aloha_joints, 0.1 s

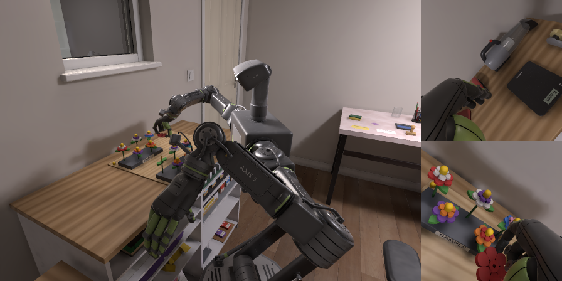R joints 121 69 -108 129 68 -96 95, 418 -327 143, 1 0 -100, 78 -63 1, 25, tips 16 19 107, 16 74 108, 6 45 62, -10 43 56, -22 42 51. L joints 83 93 -44 124 76 -107 62, 335 454 236, 0 0 -100, -77 -64 0, 96, tips 15 12 123, 21 -106 124, 4 -106 125, -13 -107 122, -28 -104 102. Torso joints 362. Base. Camera 297 882 637, -10 -91 -40, -99 10 1
[1.447, 1.624, -0.776, 2.167, 1.328, -1.875, 1.075, 1.00, 0.015, 0.012, 0.123, 0.021, -0.106, 0.124, 0.004, -0.106, 0.125, -0.013, -0.107, 0.122, -0.028, -0.104, 0.102, 2.116, 1.212, -1.891, 2.251, 1.181, -1.670, 1.650, 0.26, 0.016, 0.019, 0.107, 0.016, 0.074, 0.108, 0.006, 0.045, 0.062, -0.010, 0.043, 0.056, -0.022, 0.042, 0.051, 0.362, 0.000, 0.000, 0.000]

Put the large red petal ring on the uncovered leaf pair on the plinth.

[1.448, 1.624, -0.775, 2.166, 1.329, -1.875, 1.075, 1.00, 0.015, 0.012, 0.123, 0.021, -0.106, 0.124, 0.004, -0.106, 0.125, -0.013, -0.107, 0.122, -0.028, -0.104, 0.102, 2.124, 1.049, -1.850, 2.262, 1.272, -1.713, 1.787, 0.10, 0.017, 0.025, 0.105, 0.017, 0.068, 0.106, 0.006, 0.045, 0.062, -0.010, 0.042, 0.056, -0.021, 0.041, 0.051, 0.362, 0.000, 0.000, 0.000]
